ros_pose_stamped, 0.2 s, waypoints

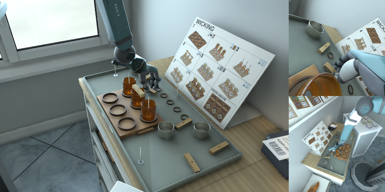R 566 281 29, 9 -7 -99, 81 59 3, 11, tips 15 33 124, 21 59 126, 4 59 125. Camera 426 -598 627, 11 81 -58, 99 -13 0
pose: {position: {x: 0.5662, y: 0.2807, z: 0.0286}, orientation: {x: 0.453, y: 0.890, z: -0.011, w: 0.057}}
gripper: {position: 0.0110}
thumb: {thumb_x: 0.0146, thumb_y: 0.0328, thumb_z: 0.1243}
index: {index_x: 0.0211, index_y: 0.0585, index_z: 0.1256}
middle: {middle_x: 0.0040, middle_y: 0.0590, middle_z: 0.1250}

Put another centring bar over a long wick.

pose: {position: {x: 0.5664, y: 0.2783, z: 0.0597}, orientation: {x: 0.453, y: 0.890, z: -0.010, w: 0.057}}
gripper: {position: 0.0000}
thumb: {thumb_x: 0.0168, thumb_y: 0.0491, thumb_z: 0.1193}
index: {index_x: 0.0202, index_y: 0.0479, index_z: 0.1216}
middle: {middle_x: 0.0042, middle_y: 0.0547, middle_z: 0.1234}
